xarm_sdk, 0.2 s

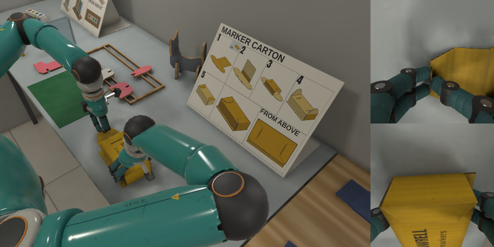R 389 -53 27, 2 37 -93, -99 11 2, 80, tips 0 -52 145, 12 46 147, -12 46 146. L 411 143 24, 1 7 -100, -12 -99 -7, 0, tips 0 6 144, 12 -9 148, -12 -9 148. Base. Camera 158 -535 712, 47 52 -71, 74 -68 -1
right.set_servo_cartesian([389.4, -52.8, 26.7, 179.0, 21.8, -96.5])
right.set_gripper_position(540)
right.move_thumb(0.0, -51.6, 145.3)
right.move_index(11.5, 45.6, 146.5)
right.move_middle(-11.5, 45.6, 146.4)
left.set_servo_cartesian([410.9, 142.7, 23.6, -176.1, -0.2, -6.9])
left.set_gripper_position(0)
left.move_thumb(0.0, 6.1, 143.8)
left.move_index(11.5, -9.1, 147.8)
left.move_middle(-11.5, -8.9, 147.6)
base.move(0.0, 0.0, 0.0)

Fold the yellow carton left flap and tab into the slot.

right.set_servo_cartesian([389.4, -53.1, 24.9, 179.1, 21.7, -96.5])
right.set_gripper_position(440)
right.move_thumb(0.0, -33.8, 145.2)
right.move_index(11.5, 29.5, 145.5)
right.move_middle(-11.5, 31.6, 145.5)
left.set_servo_cartesian([410.3, 143.3, 19.5, -176.0, 0.1, -6.9])
left.move_thumb(0.0, -5.4, 138.2)
left.move_index(11.5, 7.5, 139.6)
left.move_middle(-11.5, 5.7, 140.4)
base.move(0.1, 0.0, 0.0)
